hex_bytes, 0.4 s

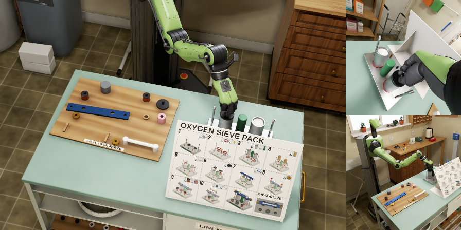R 263 1354 1133, 4 100 -3, 36 -4 -93, 3, tips 15 37 124, 25 56 126, 6 55 125, -10 43 56. Base. Camera 1500, 3 78 63, 100 -4 0

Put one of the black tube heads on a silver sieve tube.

800800800800800800DCC7F879080F80C87B81080086F80A8007F980D800800800
